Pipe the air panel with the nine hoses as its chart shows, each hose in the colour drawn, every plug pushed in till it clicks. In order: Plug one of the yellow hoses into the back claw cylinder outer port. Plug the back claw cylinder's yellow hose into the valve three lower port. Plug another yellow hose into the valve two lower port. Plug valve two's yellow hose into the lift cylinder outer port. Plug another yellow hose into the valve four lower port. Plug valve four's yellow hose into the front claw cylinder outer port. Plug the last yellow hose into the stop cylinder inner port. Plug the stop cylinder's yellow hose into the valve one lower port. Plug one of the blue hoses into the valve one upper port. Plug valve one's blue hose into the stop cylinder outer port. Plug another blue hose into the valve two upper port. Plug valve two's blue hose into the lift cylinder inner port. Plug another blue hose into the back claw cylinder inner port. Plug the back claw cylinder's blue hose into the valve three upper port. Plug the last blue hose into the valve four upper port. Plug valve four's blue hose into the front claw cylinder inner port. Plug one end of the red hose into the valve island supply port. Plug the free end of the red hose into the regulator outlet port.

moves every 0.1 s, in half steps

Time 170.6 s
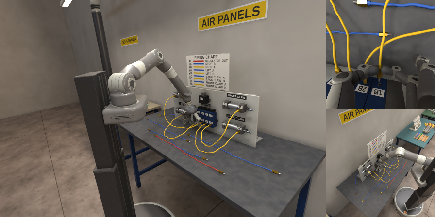C518 R552653596522597494442518579005t500484659i530594676m500512661r470606672e484510566

hold
R501498502
R499496504
R502496508
R507498508
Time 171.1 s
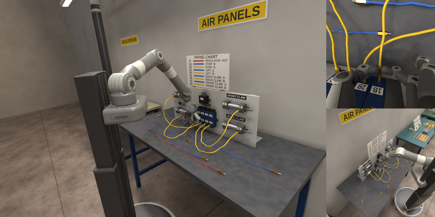C518 R552652598522597494442518579005t500484659i530594676m500512661r470606672e484510566

R508500506
R507500504
R507500504
R507498504
R507496502
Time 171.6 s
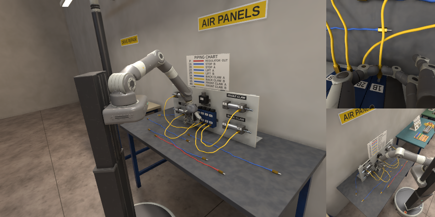C518 R554652599522597494442518579005t500484659i530594676m500512661r470606672e485511566

R507492502
R506490505
R509490508
R511488509
R512488511
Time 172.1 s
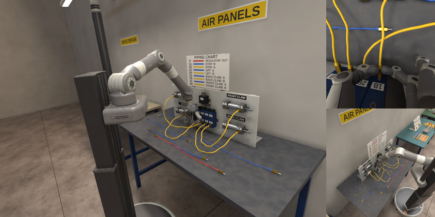C518 R555652599521598493442518579005t500484659i530594676m500512661r470606672e486511565

R514490511
hold
hold
R503494503t500517489m500473480
R502498501t500508495m500486492r500501499
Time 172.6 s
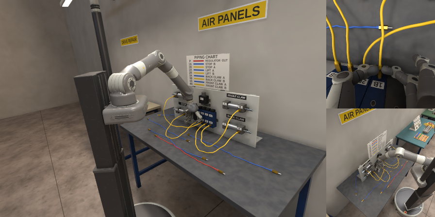C518 R556651600521598493442518579005t500484659i530594676m500512662r470605672e486512565

R501498502t500499500m500500501r500501500
R498500499t500498500m500502500r500501500
R491504492t500497500m500503500
R485510485t500496500m500504500
R483510484t500495499i500511494m500506499r500507495
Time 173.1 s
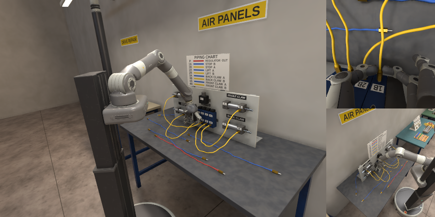C518 R553653598522597494442518579012t500480659i530595676m500515662r470605672e485511565

R483508486501498502500t500499499i500520489m500504499r500512492
R490504493i500520489m500502499r500510493
R496502495500500500500i500515490m500500499r500513490
Rt500501500i500512491r500508494
Rt500501500r500506495
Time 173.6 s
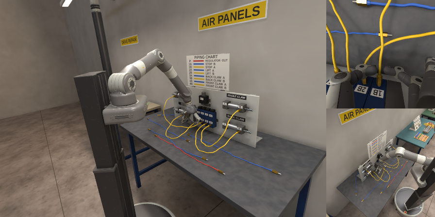C518 R552653596521598494441517579015t500480658i530621660m500518660r470620661e485509565

Rt500501500i500506495r500505496
R500500500
Rt500505500m500496500r500502498
Rm500495500
Rt500505500m500495500
Rt500504500m500495500
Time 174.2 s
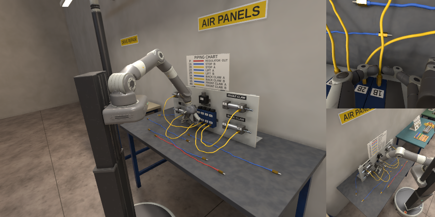C518 R552653596521598494441517579007t500483658i530623658m500513660r470622659e485510565

Rt500504500m500495500
Rt500504500m500495500
Rt500502499m500494499
Rt500500499m500494499
Rt500505497i500501499m500493496r500502498
Rt500512493i500498502m500484489r500499501
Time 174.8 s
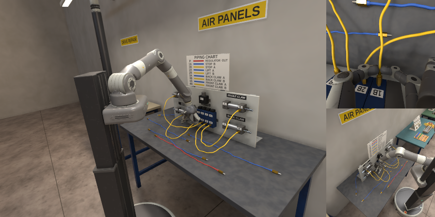C518 R551653596521598494441517579001t500485659i530623659m500509661r470622660e485509565

Rt500518489i500494505m500476482r500495504
Rt500518488i500491507m500474480r500492506
Rt500517489i500491507m500475482r500491507
Ri500494504r500492506
R502498499i500497502r500492505
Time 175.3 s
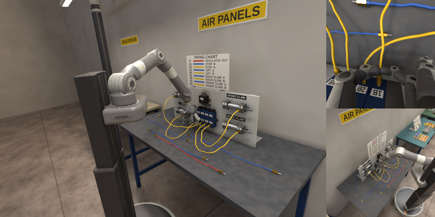C518 R552654597521598494441517579000t500488657i530608670m500507659r470611668e485510565

R505498503r500495503
R508500506r500496502
R510498507r500494503
R511496509i500502498
R514494511r500494503
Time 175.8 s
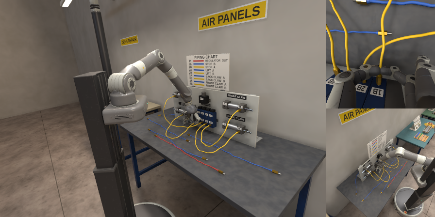C518 R552653597521598494441517579000t500488657i530604673m500507659r470602673e486511565

R516494512r500494503
R518494511r500495503
R518494513r500496502
R521494515
R519494515
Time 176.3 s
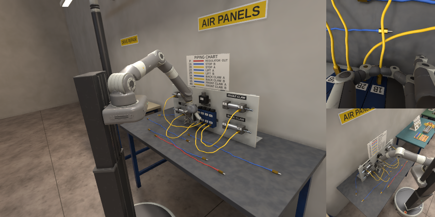C518 R554653598521598494441517579000t500488657i530602674m500507659r470595676e486511565

Rr500499500
hold
hold
R511496509t500513491i500503498m500479485r500503499
R506496505t500503496i500513492m500492494r500514492
R503498503t500491500i500520485m500509500r500521488
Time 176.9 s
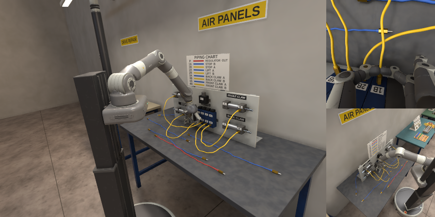C518 R554653598521598494441517579000t500488657i530603674m500507659r470599675e486511565

R500498500t500487501i500518487m500516501r500521487e492498502
R496484501t500487501m500516501r500518487
R491470498
R488458493500502500500t500497500i500505496m500503501
R482454482501504502500i500505496
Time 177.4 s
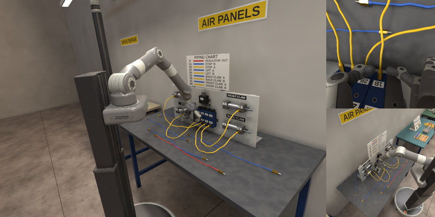C518 R552647598521598495441517579026t500474657i530620661m500524660r470624658e483505564

R477460457501506502500i500504496
R473470427501508504500m500499500
R470482403501510504500i500503497
R468490389501512504500i500505496
R466494383502514506500t500501500e519450457
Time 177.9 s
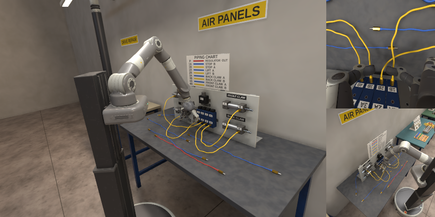C518 R544640576519598495448514584025t500475658i530622659m500523660r470624658e484489556

R469496384502514506500i500503497
R470496382502516506500
R471496379502516508500
R481496376500516508500
R493496375500518508500
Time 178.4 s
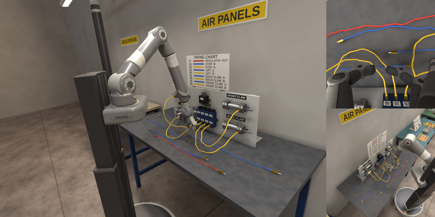C518 R536639543513599495460510591024t500475658i530625657m500523660r470624658e494477539

R504496376502518508500
R514496375502518506500
R520496374500518506500
R520496375500518508500
R521496377500516506500
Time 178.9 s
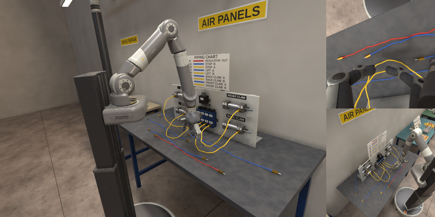C518 R539638508505600495476506597024t500475658i530625657m500523660r470624658e510473512

R522496375500516506500e530498410
R521494377500516506500e524500412
R521494377499514504500e518502411
R523496377499514504500e515504415
R521496377501512504500e510508420
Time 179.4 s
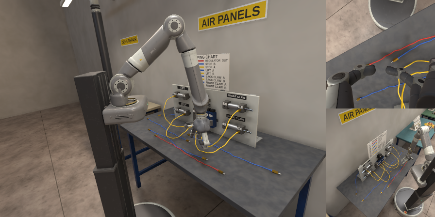C518 R545636474500600495490505599024t500475658i530625657m500523660r470624658e516473486

R520496388501510502500e506508427
R516498404499508502500
R509498443
R503500482
hold
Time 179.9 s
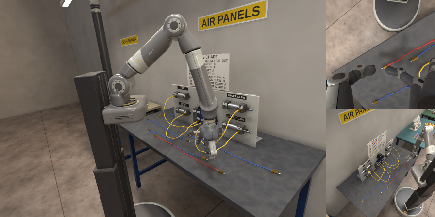C518 R548636453497600495495505600024t500475658i530625657m500523660r470624658e517475473

hold
hold
hold
B500500502
B500500506
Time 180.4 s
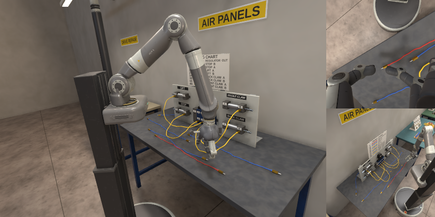C518 R548636454497600495495505600024t500475658i530625657m500523660r470624658e517475473

B500500512
B500500519
B500500525
B500500530
R501500502 B500500536
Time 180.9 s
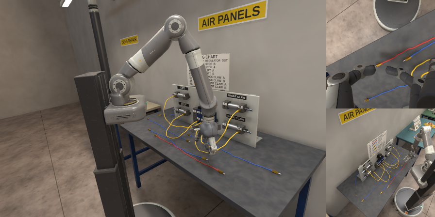C518 R550636463498600494487505599024t500475658i530625657m500523660r470624658e517475480

B500500542
B500500548
B500500552
B500500557
R498498501 B500500561
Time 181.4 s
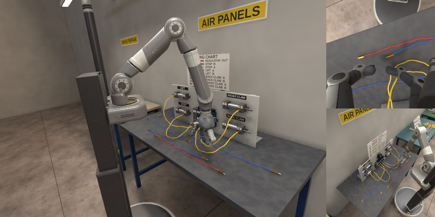C518 R551636487499600494469505595024t500475658i530625657m500523660r470624658e516475498

B500500566
R501500502 B500500570
R501500502 B500500573
B500500575
B500500577
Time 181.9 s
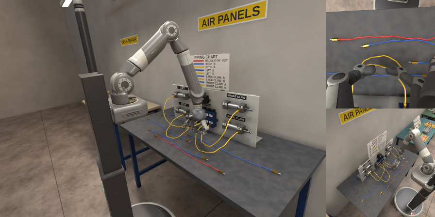C518 R545636521501600494444505583024t500475658i530625657m500523660r470624658e508475522

B500500580
B500500581
B500500582
B500500583
B500500583
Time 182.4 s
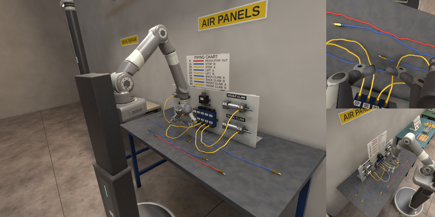C518 R527636556502600494421505561024t500475658i530625657m500523660r470624658e492475545

B500500582
B500500582
B500500581
B500500579
B500500575
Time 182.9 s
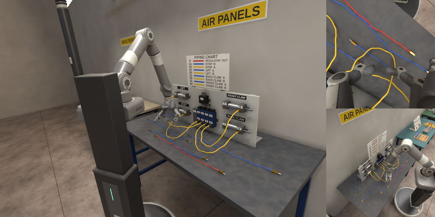C518 R499636584504600495406505533024t500475658i530625657m500523660r470624658e469475563

B500500573
B500500570
B500500567
B500500563
B500500558
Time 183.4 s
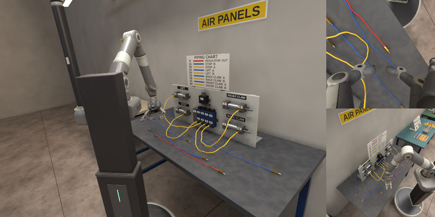C518 R470636600505600497400505507024t500475658i530625657m500523660r470624658e446475571

B500500553
R502500499 B500500548
B500500543
B500500538
B500500532
